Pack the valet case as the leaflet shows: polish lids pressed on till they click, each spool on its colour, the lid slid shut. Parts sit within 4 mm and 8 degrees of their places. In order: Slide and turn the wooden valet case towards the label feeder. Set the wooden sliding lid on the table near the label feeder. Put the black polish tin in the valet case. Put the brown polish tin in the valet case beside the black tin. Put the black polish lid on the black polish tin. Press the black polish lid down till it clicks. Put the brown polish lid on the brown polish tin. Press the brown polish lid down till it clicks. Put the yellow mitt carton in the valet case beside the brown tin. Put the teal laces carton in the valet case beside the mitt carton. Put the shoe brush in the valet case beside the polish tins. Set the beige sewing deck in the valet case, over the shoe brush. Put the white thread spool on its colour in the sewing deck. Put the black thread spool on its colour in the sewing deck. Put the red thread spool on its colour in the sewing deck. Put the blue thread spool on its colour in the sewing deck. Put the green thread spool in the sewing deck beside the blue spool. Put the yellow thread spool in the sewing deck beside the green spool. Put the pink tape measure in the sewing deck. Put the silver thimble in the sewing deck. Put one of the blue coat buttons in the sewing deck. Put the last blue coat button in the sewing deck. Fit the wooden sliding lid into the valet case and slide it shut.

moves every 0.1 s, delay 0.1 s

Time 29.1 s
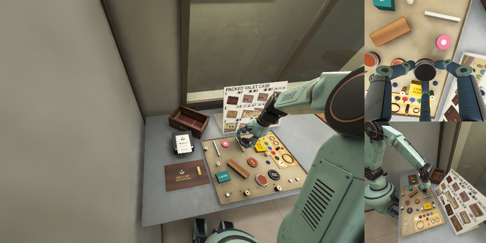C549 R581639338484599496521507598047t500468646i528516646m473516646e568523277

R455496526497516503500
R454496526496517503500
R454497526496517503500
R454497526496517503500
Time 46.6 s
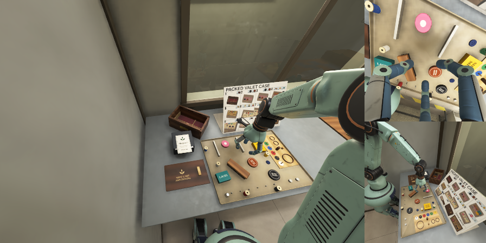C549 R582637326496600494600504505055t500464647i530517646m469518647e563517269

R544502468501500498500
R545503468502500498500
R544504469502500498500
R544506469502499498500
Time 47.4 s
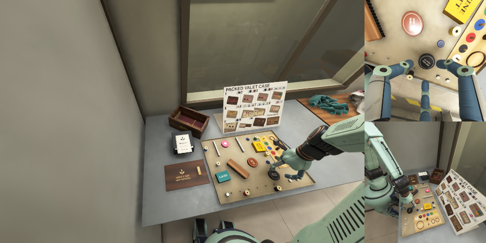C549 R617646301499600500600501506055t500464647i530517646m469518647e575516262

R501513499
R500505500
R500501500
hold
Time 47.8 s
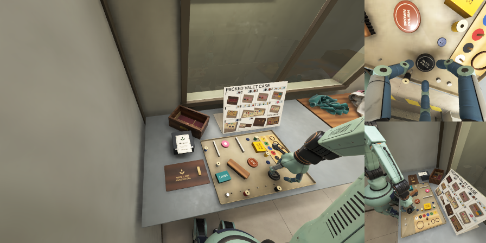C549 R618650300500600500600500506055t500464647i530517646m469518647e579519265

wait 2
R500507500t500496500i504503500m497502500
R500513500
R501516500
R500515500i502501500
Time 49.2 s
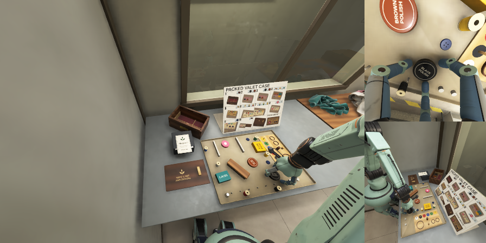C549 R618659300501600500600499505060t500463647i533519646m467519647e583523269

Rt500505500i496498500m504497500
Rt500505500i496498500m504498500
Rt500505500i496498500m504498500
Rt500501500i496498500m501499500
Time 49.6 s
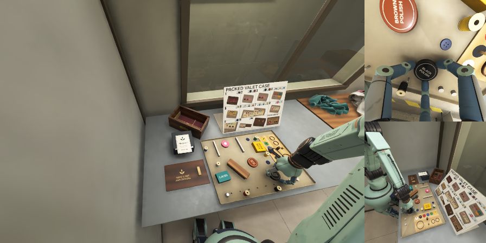C549 R618659300501600500600499505051t500469647i529517647m470517647e583523269

Rt500503499i496498499m504498499
Rt500506498i492495498m508495498
Rt500507497i492495497m509495497
R500493500t500507498
R500480500
R497467502500499501500
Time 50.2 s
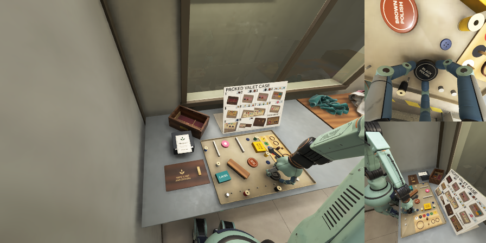C549 R618658300501600500600499505048t500470646i528516646m471517646e583522269

R491457506
R482459513499499502500
R470471521499499503500
R462484527499499503500
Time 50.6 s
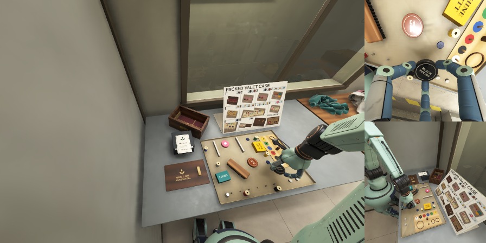C549 R614642303499600500600501506048t500470646i528516646m471517646e574515261

R458492530499499504500
R456497531499498504500
R457498531500498504500
R456498531500498504500
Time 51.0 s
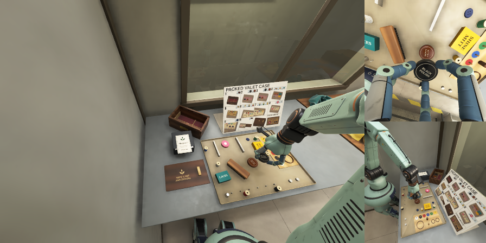C549 R596637316495600498600505508048t500470646i528516646m471517646e567514262

R456498531500499505500
R457499530500499505500
R457498531500498504500
R456498531500498504500
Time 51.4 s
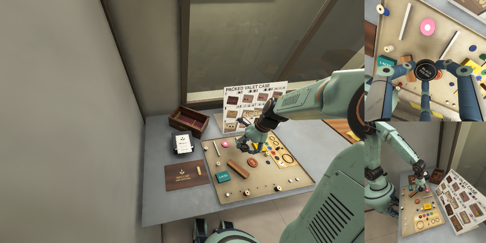C549 R576636329490599498599511510048t500470646i528516646m471517646e563516268

R456498531500499505500
R457499530500499505500
R456499531500498504500
R457498531500498504500
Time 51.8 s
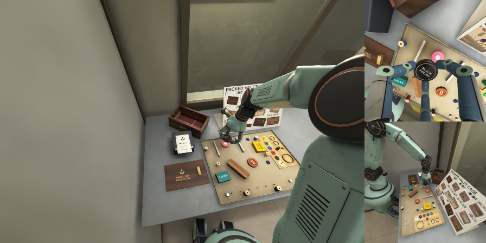C549 R557634342484599497598516512048t500470646i528516646m471517646e558521276

R457498531500498504500
R457498531500499504500
R457498530500499505500
R456498531500499505500
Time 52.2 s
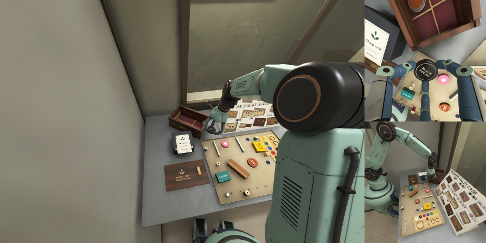C549 R537633356480598495597521515048t500470646i528516646m471517646e552527284

R457498530500498504500
R458498530501498504500
R457498531501499504500
R458498530500499504500
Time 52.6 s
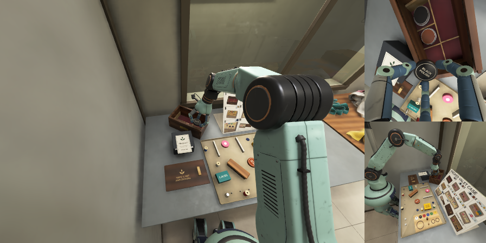C549 R518632369474596494595527517048t500470646i528516646m471517646e545537294

R458498530500498504500
R461500528501499504500
R466502524501499504500
R476505517
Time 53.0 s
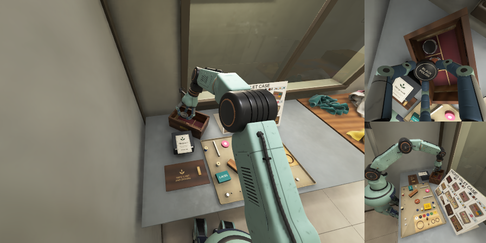C549 R499631382469595493593531519048t500470646i528516646m471517646e537552304

R487509509i492497498m507494498
R495509504500500501500
R499504501
hold
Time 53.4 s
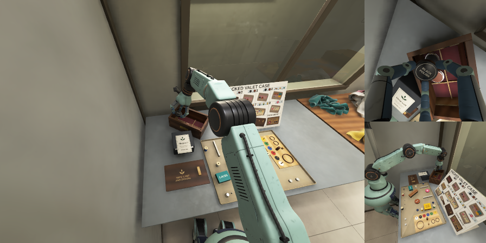C549 R492634387467594493592533520048t500470646i528517646m471516646e534562308

hold
R500500500
Ri493495498m509496498
hold
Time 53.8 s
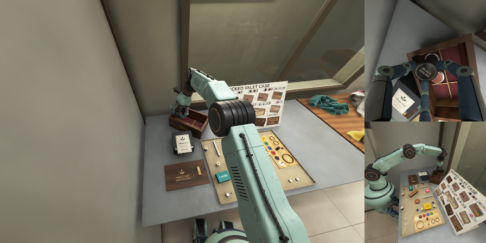C549 R492635387467594493592534520048t500470646i528517646m471516646e534562308

hold
R500511500500500501500
R500522500500500502500
R501529500500500502500
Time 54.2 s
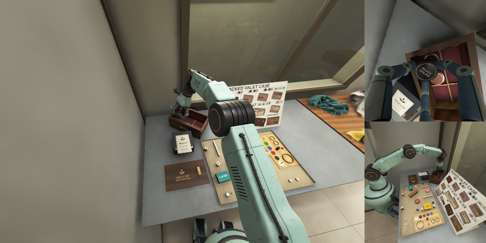C549 R492638387466594493592535520048t500470646i528516646m471517647e534563308

R501531500500500502500
R500526500
R500519500500501501500
R499512500
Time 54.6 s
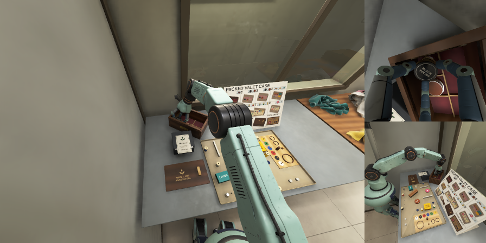C549 R492650387464593493591537520048t500470646i528516646m471517647e534567310

R499508500
hold
hold
hold
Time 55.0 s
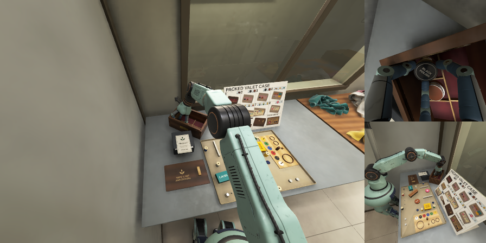C549 R492653387463593493591537519048t500470646i528516646m471517647e534569311

hold
Rt500504499i495497499m505496499
Rt500501500i499499500m501499500
Rt500498500i501501500m499501500
Rt500497500i503502500m498502500
Ri502501500
hold
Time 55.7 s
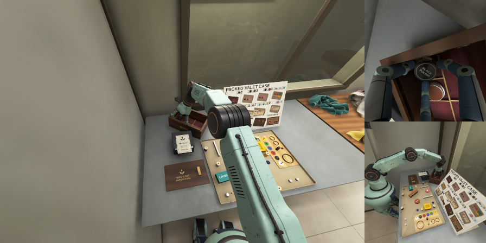C549 R492652387463593493591537519053t500467647i530518647m469518647e534569311

R501498500500500499500t500498500i499500500m500499500
R503493500500501494500i499500500
R505489500501502489500
R506493500502502486500t500499500i500499500
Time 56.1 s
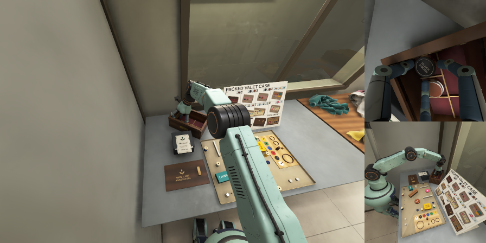C549 R493650387469595494593532518055t500465647i530518647m469518647e533568310

R507497500502503483500i501500500
R508499501502504482500
R508500501502504482500
R508501500503503483500
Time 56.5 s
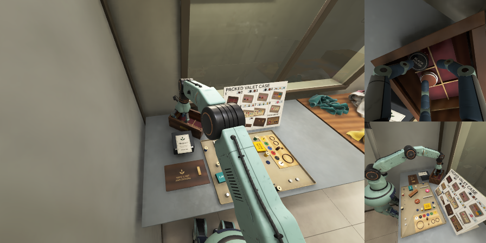C549 R497649387493600498599508514055t500464647i531518647m469518647e529567308

R506503500503503487500
R503507500501502493500
R501510500500500497500
R500509500
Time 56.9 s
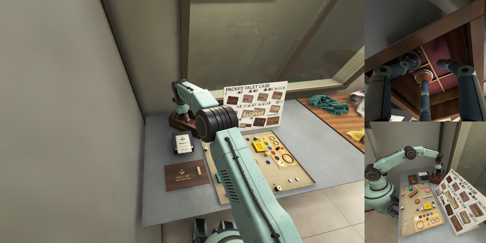C549 R499651388508600501599492511055t500464647i531518647m469518647e524569308

R500508499
R501508500
Rt500498501
hold
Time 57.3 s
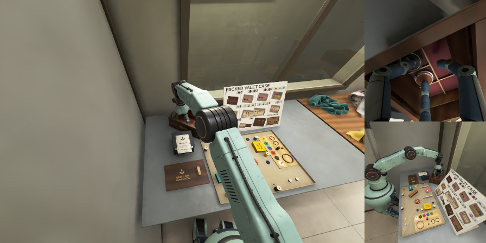C549 R499652388507600501599493511054t500466646i531518647m469518647e524569308

Rt500498501
R501502500t500493502i503502500m497502500
R501489500t500492502
R500473500t500492501
R500457499t500498500
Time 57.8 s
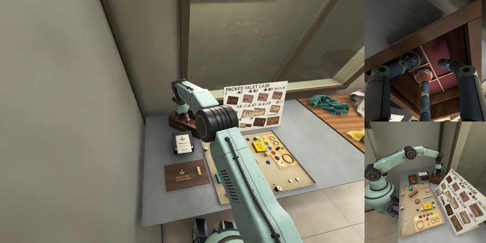C549 R499648388508600501599492511062t500459648i533519647m467519647e524568308

R505454496t500501499
R520470486t500502499
R534488475500501501500
R542495469t500501500
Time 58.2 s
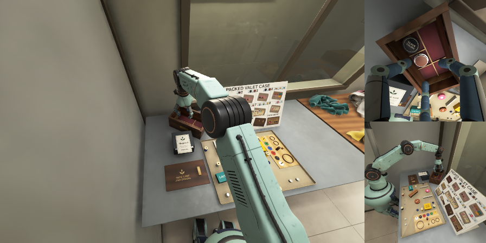C549 R505633383508600501599492511063t500460647i534520647m466519647e527557304

R544498467
R543500467499500501500
R544500468499501501500
R544499468499501501500
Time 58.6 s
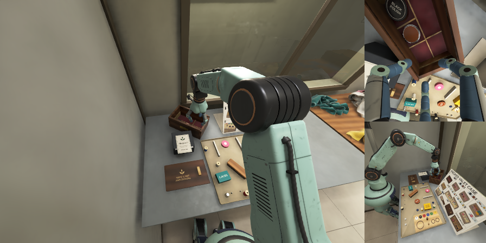C549 R525633369506600501599494510063t500460647i534520647m466519647e538537293

R543499468
R543500468499500501500
R544500468499501501500
R545500467499501501500
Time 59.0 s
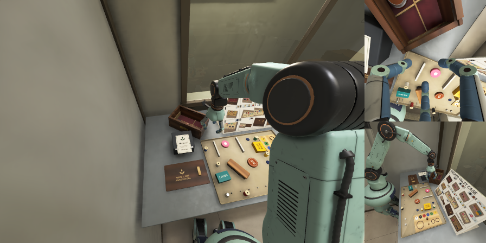C549 R544633355504600501599496509063t500460647i534520647m466519647e548525282

R543500468
R543500468500500501500
R544499468500501501500
R544499468
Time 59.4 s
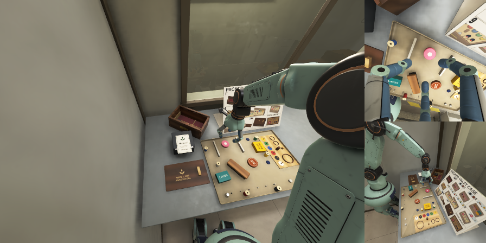C549 R564633341502600501600498509063t500460647i534520647m466519647e555518272

R543500469499500500500
R544501468499500501500
R542505469
R540515471499501500500
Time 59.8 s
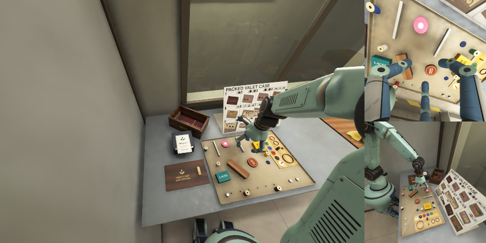C549 R583633327500600501600500508063t500460647i534520647m466519647e561514264

R534525475499501500500
R523532484
R512533492
R504526497
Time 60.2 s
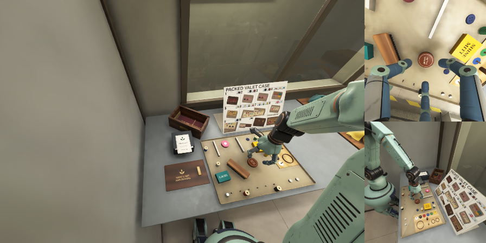C549 R595644317500600500600500507063t500460647i534520647m466519647e567516266

R500516499
R499507500
R500502500
hold
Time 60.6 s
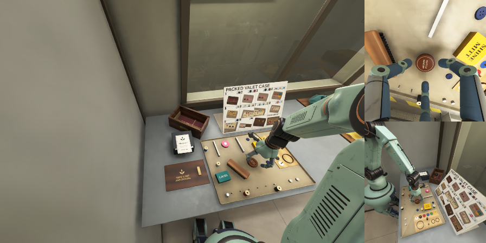C549 R596651317500600500600500507063t500460647i534520647m466519647e570519270

hold
hold
R500511500
R500521500
R500521500
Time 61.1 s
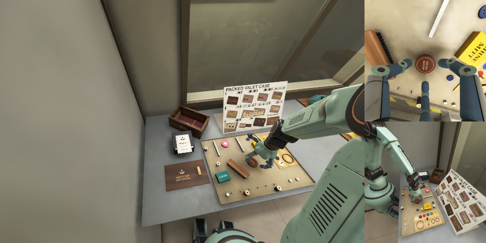C549 R596654317500600500600500507063t500460647i534520647m466519647e571520272

R500515500
R500508499
R500502500501500500500
hold
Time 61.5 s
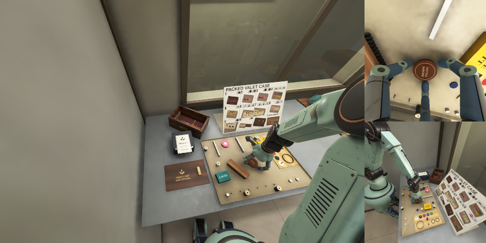C549 R596659317500600500600500507063t500460647i534520646m466519647e573524276

hold
Rt500505500i496498500m504497500
hold
Rt500505500i496497500
R500501500t500505500i496497500m505498500
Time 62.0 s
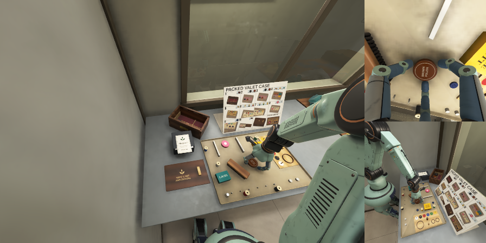C549 R596659317500600500600500507057t500464647i532519647m468518647e573524276

Rt500505500i496497500m505498500
Rt500505500i496498500
Rt500501500i499499500m501499500
Rt500504498i494497498m506497498
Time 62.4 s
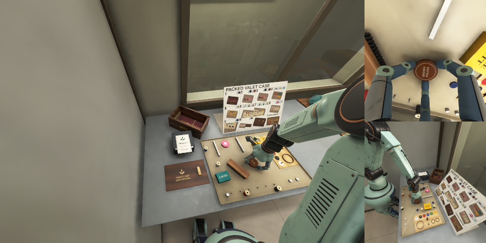C549 R596659317500600500600500507050t500468647i529517647m470517647e573524276

R500499500t500507497i491495497m509495497
R500487500
R499471501
R494459504
R486456510499500501500
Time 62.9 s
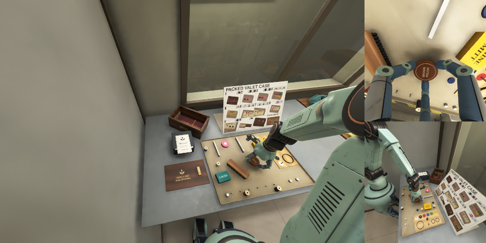C549 R596653317500600500600500507048t500469646i528516646m471517646e571520272

R474465519498500501500
R463478527497501501500
R457490530497501502500
R455495531497501502500
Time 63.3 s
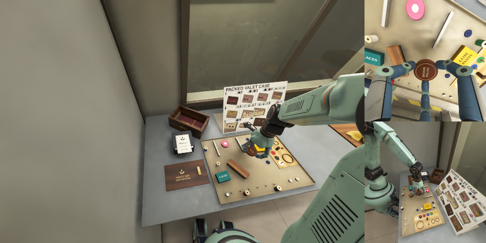C549 R585638325500600498600500507048t500469646i528516646m471517646e563516266

R456497532498501502500
R455497532498500502500
R454498532498500502500
R455498532498501502500
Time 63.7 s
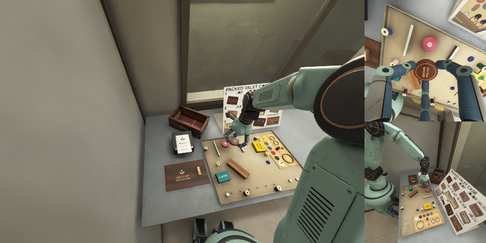C549 R565636338498600494600503506048t500469646i528516646m471517646e558520274

R455497532498501502500
R455497532498501502500
R456498532498501502500
R455498532498501502500
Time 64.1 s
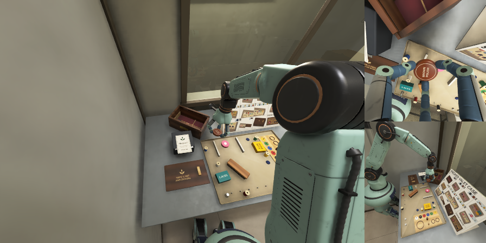C549 R545634352496599491600505504048t500469646i528516646m471517646e551527284

R456497532498501502500
R455497532498500502500
R455497531498500502500
R457498530498501502500
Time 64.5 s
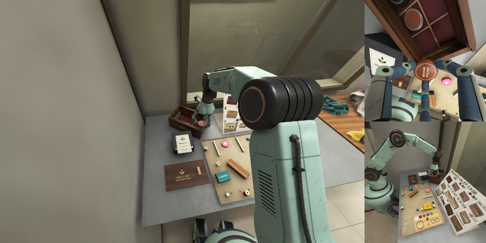C549 R525633366494599487600507503048t500469646i528516646m471517646e543539295

R461499528498501502500
R468502524
R481507515500500501500
R490511507500500501500
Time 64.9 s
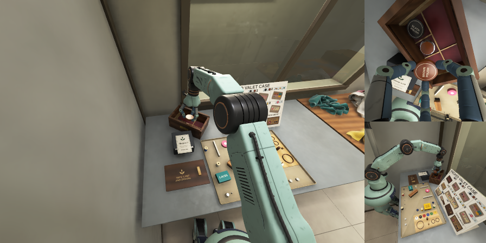C549 R508632378492598484600509502048t500469646i528516646m471517646e535556305

R497507502
R500502500
hold
hold
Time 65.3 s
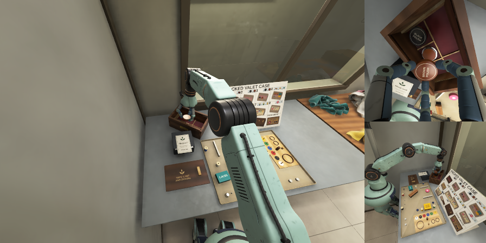C549 R505635380491598483600509502048t500469646i528516646m471517646e533560307

hold
R500511501499501500500
R499523502
R499530502
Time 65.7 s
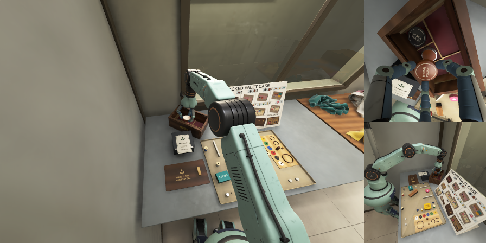C549 R505639380491598483600510501048t500469646i528516646m471517646e533561308

R500530501
R500527500
R500518500
R500512499t500505499m509495497
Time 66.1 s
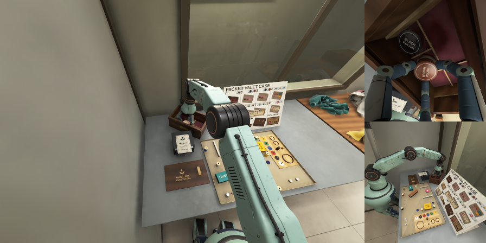C549 R505651380491598483600510501048t500469646i528516646m471517646e533567310

R500508499
hold
R500501500
hold
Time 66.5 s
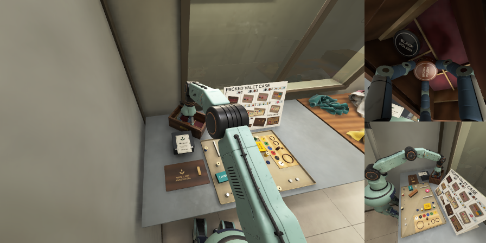C549 R505654380491598483600510501048t500469646i528516646m472517646e532568310

hold
Rt500504499i493497498m506496498
Rt500501500i498499500m502499500
Rt500499500i501501500m499501500
Rt500498500i502501500m498502500
Rt500498500
hold
R501499500500500499500t500498500m500499500
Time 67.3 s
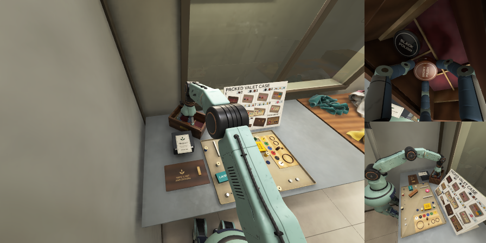C549 R505654380491598483600510501053t500467647i530517646m470518646e532568310

R504493499502500497500m500499500
R508488499505499495500
R513490498508499492500
R516494498510500490500
